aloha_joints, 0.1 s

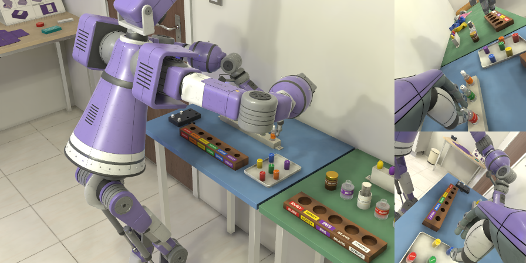R joints 91 86 -82 108 121 -66 -73, 363 -314 993, 0 0 -100, 10 100 0, 26, tips 15 26 124, 23 67 125, 6 67 125, -10 40 66. L joints 88 18 -85 83 74 -47 -8, 502 -88 907, 1 -1 -100, -33 94 -2, 4, tips 15 -36 124, 23 -55 125, 6 -54 124, -10 -43 56. Torso joints 479. Base. Camera -742 -1316 1868, 53 68 -51, 78 -63 -3
[1.531, 0.321, -1.487, 1.441, 1.298, -0.828, -0.147, 0.04, 0.015, -0.036, 0.124, 0.023, -0.055, 0.125, 0.006, -0.054, 0.124, -0.010, -0.043, 0.056, 1.591, 1.502, -1.424, 1.890, 2.116, -1.151, -1.267, 0.27, 0.015, 0.026, 0.124, 0.023, 0.067, 0.125, 0.006, 0.067, 0.125, -0.010, 0.040, 0.066, 0.479, 0.000, 0.000, 0.000]

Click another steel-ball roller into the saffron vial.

[1.518, 0.316, -1.496, 1.421, 1.297, -0.825, -0.160, 0.00, 0.017, -0.050, 0.119, 0.022, -0.048, 0.123, 0.006, -0.048, 0.122, -0.010, -0.043, 0.056, 1.594, 1.499, -1.421, 1.886, 2.117, -1.155, -1.266, 0.27, 0.015, 0.027, 0.124, 0.023, 0.067, 0.125, 0.006, 0.068, 0.125, -0.010, 0.041, 0.066, 0.478, 0.000, 0.000, 0.000]
